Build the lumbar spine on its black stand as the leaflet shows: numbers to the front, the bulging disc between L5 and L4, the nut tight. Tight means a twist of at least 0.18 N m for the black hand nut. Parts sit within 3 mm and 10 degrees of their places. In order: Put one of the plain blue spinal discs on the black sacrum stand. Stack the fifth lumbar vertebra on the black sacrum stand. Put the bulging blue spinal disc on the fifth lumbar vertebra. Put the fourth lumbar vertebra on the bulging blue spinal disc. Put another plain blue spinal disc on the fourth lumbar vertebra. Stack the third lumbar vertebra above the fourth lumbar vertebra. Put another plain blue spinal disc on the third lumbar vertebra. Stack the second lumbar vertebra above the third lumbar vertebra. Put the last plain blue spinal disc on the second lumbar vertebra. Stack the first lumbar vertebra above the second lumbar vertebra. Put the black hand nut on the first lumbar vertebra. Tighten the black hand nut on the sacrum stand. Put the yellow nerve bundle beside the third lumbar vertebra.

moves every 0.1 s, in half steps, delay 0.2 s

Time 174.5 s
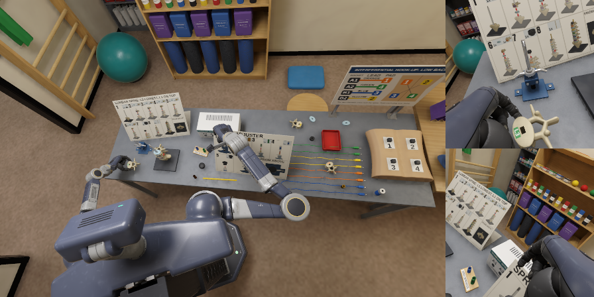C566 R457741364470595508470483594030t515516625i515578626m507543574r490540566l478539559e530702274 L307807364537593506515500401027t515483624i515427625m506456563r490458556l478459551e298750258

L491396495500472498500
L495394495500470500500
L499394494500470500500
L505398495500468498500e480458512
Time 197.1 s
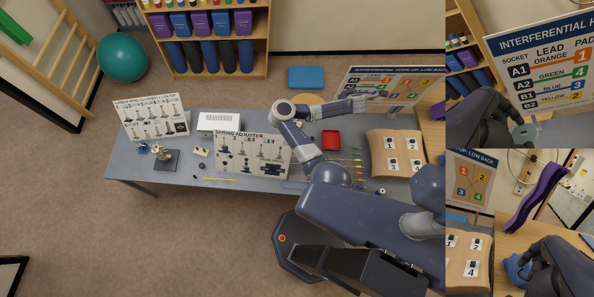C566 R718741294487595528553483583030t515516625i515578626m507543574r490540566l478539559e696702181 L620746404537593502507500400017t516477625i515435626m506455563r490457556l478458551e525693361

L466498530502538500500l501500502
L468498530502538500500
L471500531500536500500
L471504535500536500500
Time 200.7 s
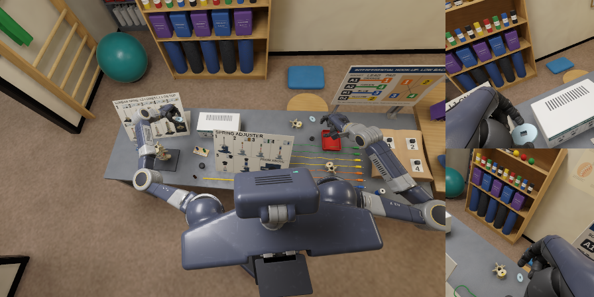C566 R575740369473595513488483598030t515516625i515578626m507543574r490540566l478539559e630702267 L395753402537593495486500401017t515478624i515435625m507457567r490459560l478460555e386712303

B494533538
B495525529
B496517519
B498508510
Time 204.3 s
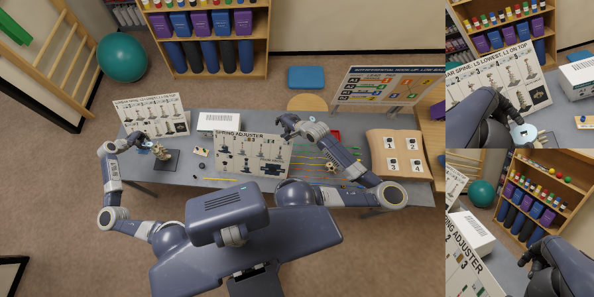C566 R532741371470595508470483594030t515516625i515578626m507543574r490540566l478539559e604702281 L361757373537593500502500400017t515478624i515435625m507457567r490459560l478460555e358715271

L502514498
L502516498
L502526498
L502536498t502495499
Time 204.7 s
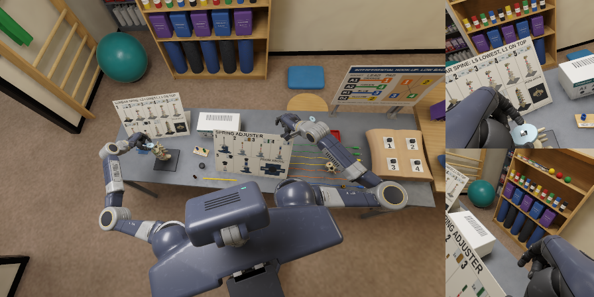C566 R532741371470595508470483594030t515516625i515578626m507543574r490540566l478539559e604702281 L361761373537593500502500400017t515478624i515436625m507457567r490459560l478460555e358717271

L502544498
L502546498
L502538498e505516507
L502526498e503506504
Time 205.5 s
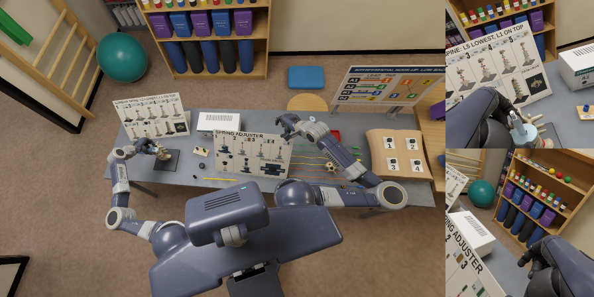C566 R532741371470595508470483594030t515516625i515578626m507543574r490540566l478539559e604702281 L361775373537593500502500400017t516478624i515435625m507457567r490459560l478460555e360724272

R519500515500504500500t500496500i500504500 Lt500496500i501504499
R538500534498510500500t500493500i500507500 Lt500499500i500501500
R553502552496516503500e500498522 L502500500t500501500i500499500
R566506566496520503500e499498529 L502498500t501502500i500498500
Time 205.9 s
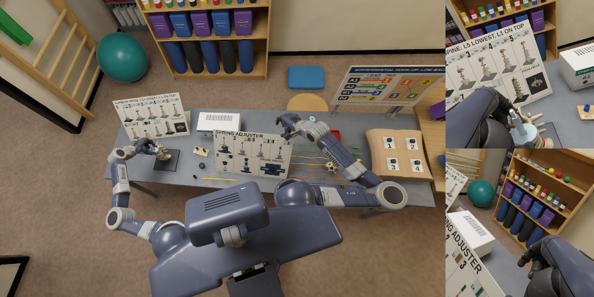C566 R533741373471595508471483594031t515515625i515579626m507543574r490540566l478539559e604702281 L360776373537593501502500400017t516478624i515435625m507457567r490459560l478460555e360724272

R572512569496522501500e497502533 L500490498t501503500i500497500
R572518567496522501500e497506533 L498478498t501504500i500495500
R570528565496524503500e496506535 L495464497t500507500i500489500m500500502r500500502l500500502
R567538564494526503500 L495448497t499503500r500500503l501501502
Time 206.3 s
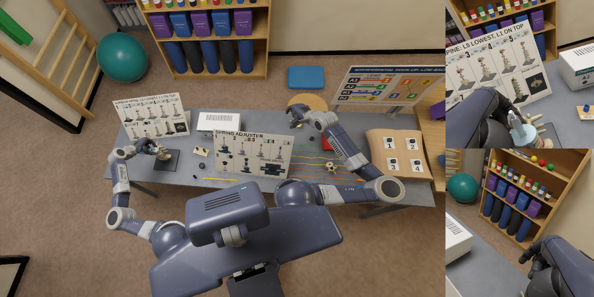C566 R547742387470595509485486598040t515509625i515585626m507543574r490540566l478539559e604703287 L361775373537593500502500400021t516480624i515433625m507457568r490459560l478460555e360724272

R563548561496526503500 L497428496m500500505r500500503l501501503
R558558555496528503500 L499416494502498500500t499499500e489456494
R553568548496528503500 L505410479502496502500m500500504r500500502l500500502
R545576541497528505500 L511412458503494504500
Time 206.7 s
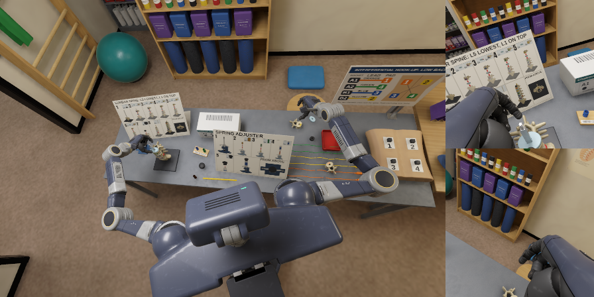C566 R562751401470595511504490599040t515509625i515585626m507543574r490540566l478539559e602706295 L360764373537593501502500400030t516485624i515423625m507457570r490459563l479461557e359719271

R536586533497528505500e487528533 L519430432507490505500r500500502l500500501
R529590526496528503500 L525452409509488505500r500501501e486480391
R523594518498526502500 L527470396509486507500
R516598513499524504500 L531480395509484507500
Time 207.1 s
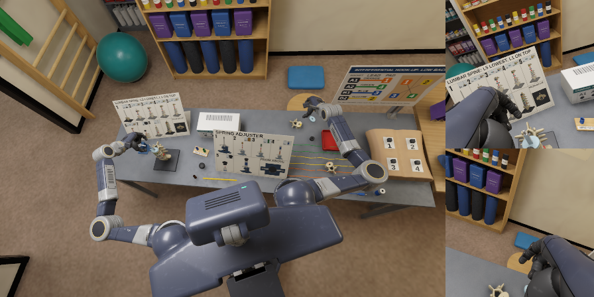C566 R572768411469594513525495597040t515509625i515585626m507543574r490540566l478539559e600712302 L362746364534594506508503400030t515484624i515422625m507457574r490459565l479461559e355710258

R512600510499524504500 L533488395507484507500e520496379
R507598507499522504500 L534492397507484507500e531494381
R503590504498520502500 L529496406507486507500e538498398
R502578500500516502500 L525498419505488507500e540500410
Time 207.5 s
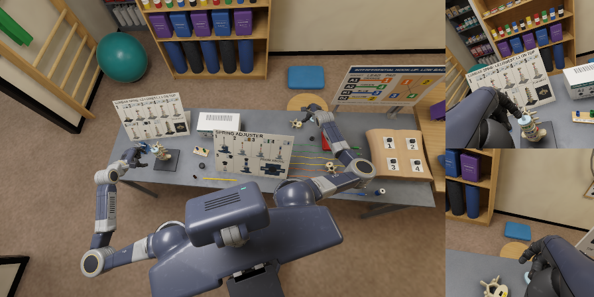C566 R577790415468593517543498590040t515509625i515585626m507543574r490540566l478539559e596722308 L368741342527595516520511403030t515484624i515422625m507457574r490460566l479461559e356708230

R500558498500512502500 L520498438503492504500e534500436
R500540498500508502500 L513500457502494502500e527502455
R500518500500504500500 L507500479e513502482
hold
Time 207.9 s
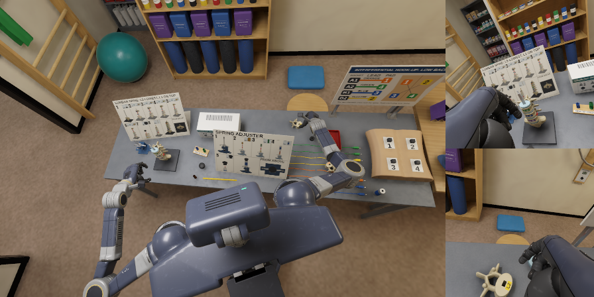C566 R577808416468593520554500584040t515509625i515585626m507543574r490540566l478539559e591732311 L374740324520595523529517406030t515484624i515422625m507457574r490460566l479461559e365708210

hold
hold
hold
hold
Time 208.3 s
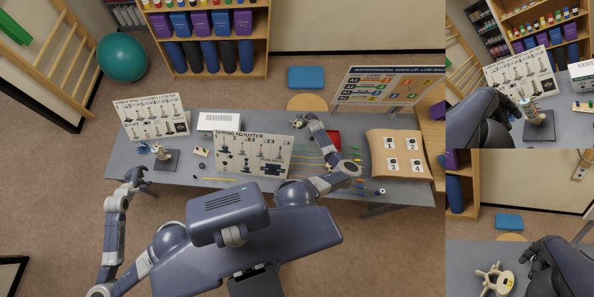C566 R577810416469593520555500583040t515509625i515585626m507543574r490540566l478539559e590734311 L374741322520595524530517406030t515484624i515422625m507457574r490460566l479461559e366708207

L499500496
hold
L499500496
hold
hold
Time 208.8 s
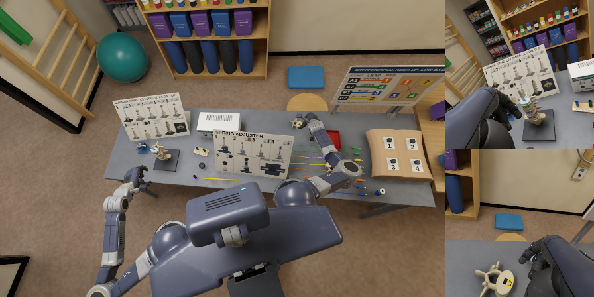C566 R577810416469593520555500583040t515509625i515585626m507543574r490540566l478539559e590734311 L374741322520595524530517406030t515484624i515422625m507457574r490460566l479461559e366708207

hold
R498504502
R495512507
R491518510
R490522512
R493526509
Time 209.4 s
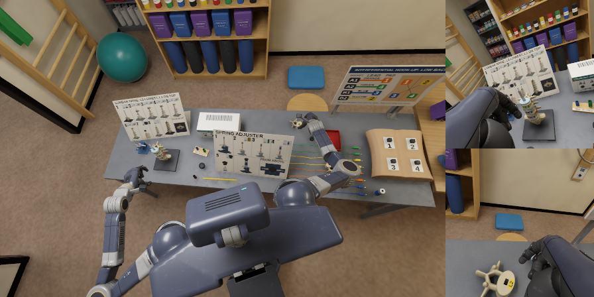C566 R577811417469593520555500583040t515509625i515585626m507543574r490540566l478539559e589734312 L374741322520595524530517406030t515484624i515422625m507457574r490460566l479461559e367708207

R495528505e483508517
R498524500
R500518500502498500500
R500514498
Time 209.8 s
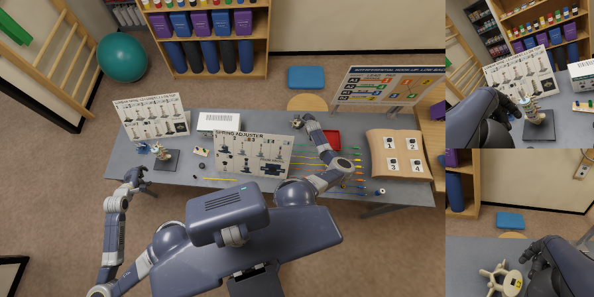C566 R575817419469593520555500584040t515509625i515585626m507543574r490540566l478539559e585737316 L374741322520595524530517406030t515484624i515422625m507457574r490460566l479461559e367708207

R500508498500500500500
R500504498
hold
hold
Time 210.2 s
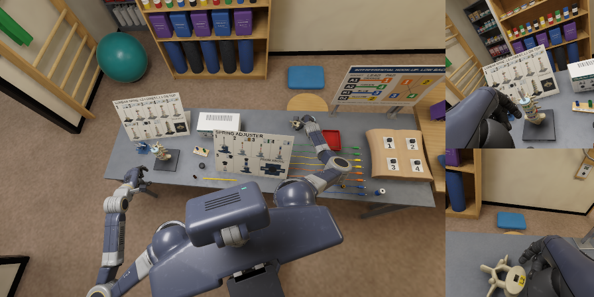C566 R575821419469593520554500584040t515509625i515585626m507543574r490540566l478539559e584738317 L374741322520595524530517406030t515484624i515422625m507457574r490460566l479461559e367708207

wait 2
Rt500505500i500498500
Rt500506500i500497500
hold
Rt500504500i500496500
Ri500496500
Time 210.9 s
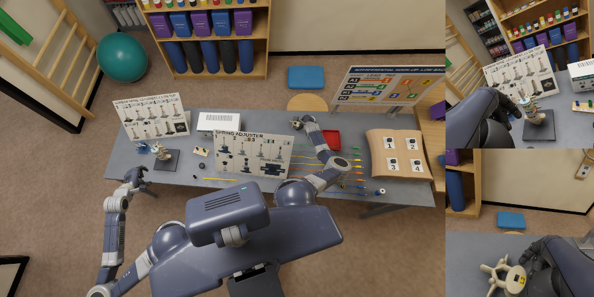C566 R575821419469593520554500584036t515513625i515583626m507543574r490540566l478539559e584738317 L374741322520595524530517406030t515484624i515422625m507457574r490460566l479461559e367708207

Rt500503500i500495500
Rt500503500i500495500
Rt500504500i500494500
Rt500504500i500494500
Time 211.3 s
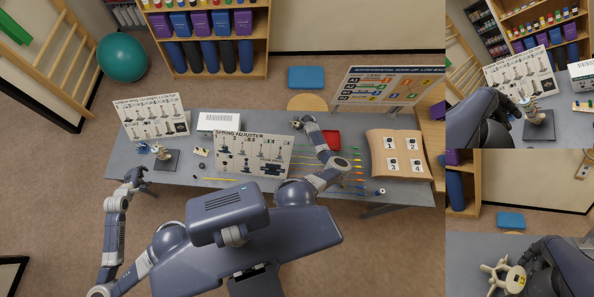C566 R575821419469593520554500584030t515516625i515579626m507543574r490540566l478539559e584738317 L374741322520595524530517406030t515484624i515422625m507457574r490460566l479461559e367708207

Rt500501500i500498500
Rt500506499i501493499
Rt501513497i502486497m500500497r500500497l501500498
Rt501518496i502482495
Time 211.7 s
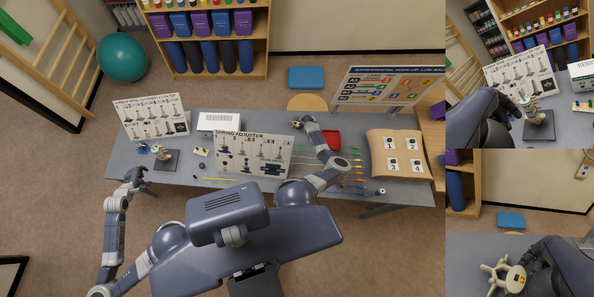C566 R575821419469593520554500584026t515518625i515574626m507543574r490540566l478539559e584738317 L374741322520595524530517406030t515484624i515422625m507457574r490460566l479461559e367708207

Rm500500497r500500497l501501497
Rt501518496i502482496m500500497r500500497
Rm500500497l500500498
Rm500500497r500500497l500500498
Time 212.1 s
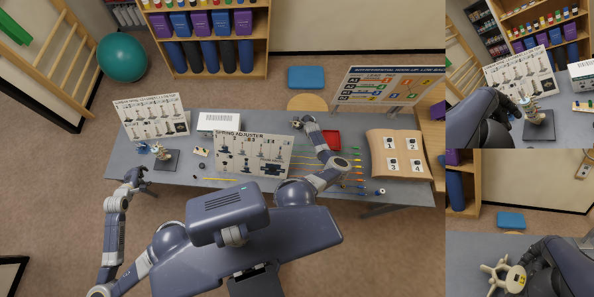C566 R575821419469593520554500584023t515520624i515573625m507543571r491540563l479540556e584738317 L374741322520595524530517406030t515484624i515422625m507457574r490460566l479461559e367708207

hold
Rm500500497r500500497l500501498e495516493
Re487534484
R500498498m500500497r499501498l500501498e481540481
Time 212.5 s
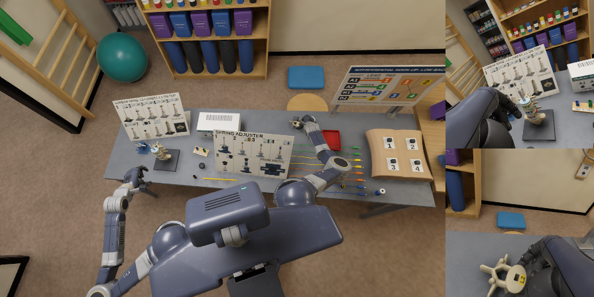C566 R575821419469593520554500584023t515520624i516573625m507543567r491540559l479540554e584738317 L374741322520595524530517406030t515484624i515422625m507457574r490460566l479461559e367708207

Re479540483
Re475538486
Rm500501499r500502499l500501499e474536488
Re472534490
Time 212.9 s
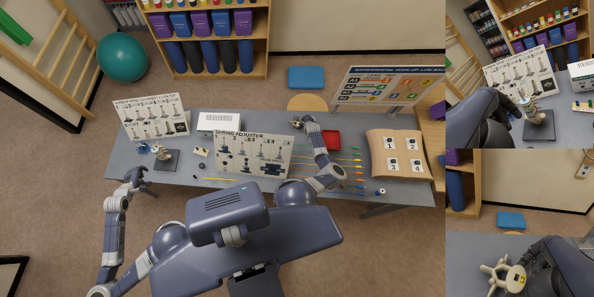C566 R575821419469593520554500584023t515520624i516573625m507544564r490540557l478541552e580746313 L374741322520595524530517406030t515484624i515422625m507457574r490460566l479461559e367708207

Re470532493
Re469530495
Re467528497
Re465526500
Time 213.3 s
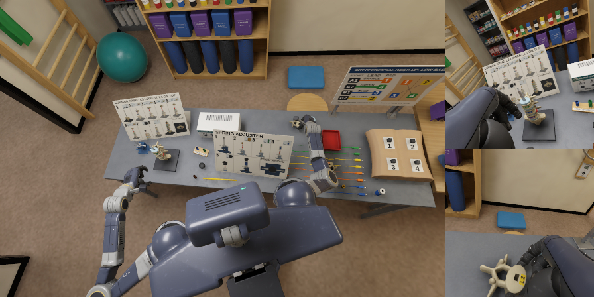C566 R575821419469593520554500584024t515520624i516573625m507544563r490542556l478542551e574754311 L374741322520595524530517406030t515484624i515422625m507457574r490460566l479461559e367708207

Re466524502
Re466522502
Re466518504
Re466516506
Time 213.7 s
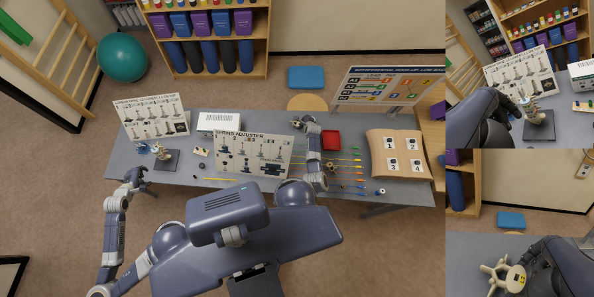C566 R575821419468593520554500584024t515520624i516573625m507544563r490542556l478542551e567760310 L374741322520595524530517406030t515484624i515422625m507457574r490460566l479461559e367708207

Re467514508
hold
Rt502518497r500501499
hold
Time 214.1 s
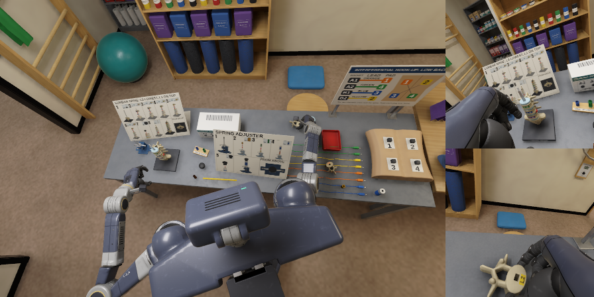C566 R575821419468593520554500584024t515520624i516573625m507544563r490542556l478542551e559764311 L374741322520595524530517406030t515484624i515422625m507457574r490460566l479461559e367708207

hold
hold
R502490498
R502478498
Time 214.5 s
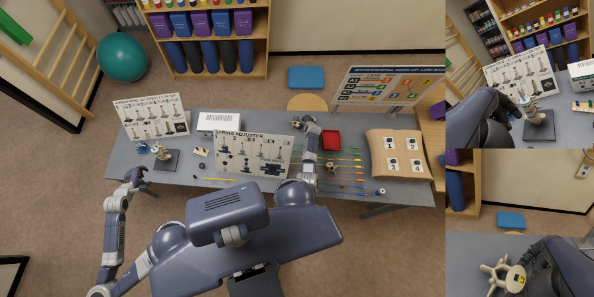C566 R575821419469593520554500584024t515520625i516573625m507544563r490543556l478542551e559764311 L374741322520595524530517406030t515484624i515422625m507457574r490460566l479461559e367708207

R502462498
R501448496
R503430495
R505414495
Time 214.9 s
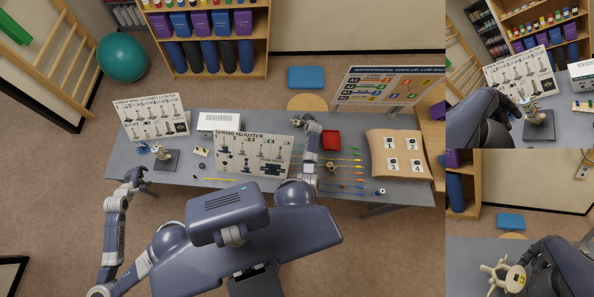C566 R575815419469593520554500584024t515520625i516573625m507544563r490543556l478542551e559764310 L374741322520595524530517406030t515484624i515422625m507457574r490460566l479461559e367708207

R507402495
R509396494
R509394494
R507394493
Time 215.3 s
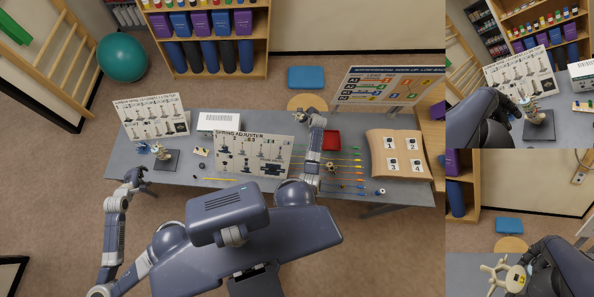C566 R576796418469593521555500584024t515520625i516573625m507544563r490543556l478542551e561763310 L374741322520595524530517406030t515484624i515422625m507457574r490460566l479461559e367708207

R498394490500502502500t503518496i501482496
R488396486500504502500
R470402479500508500500e515480518
R453410473498512500500
